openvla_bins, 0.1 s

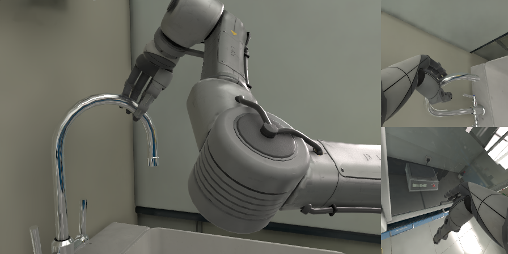R 659 -166 1083, 0 99 15, -45 -13 88, 104, tips 9 -10 133, 25 112 135, 7 113 135, -11 113 131. L -106 -31 765, -46 88 8, 27 23 -93, 40, tips 14 -23 134, 25 -80 135, 6 -79 135, -11 -80 131. Camera 1267, 0 -99 -15

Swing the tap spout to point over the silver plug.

128 128 128 128 128 128 255 128 128 128 128 128 128 128 128 128 128 128 128 131 130 116 128 136 129 97 128 128 128 128 128 128 128 128 128 128 128 128
